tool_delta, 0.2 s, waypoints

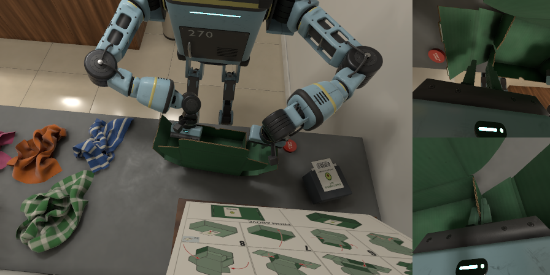R -64 859 347, -13 72 -68, -98 0 19, 2. L 213 771 356, -2 98 17, -98 -5 19, 22. Base. Camera 896, 3 90 44, 100 -3 0

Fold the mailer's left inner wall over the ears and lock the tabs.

R497501503500502500498 L518457476494510500500 B500500500
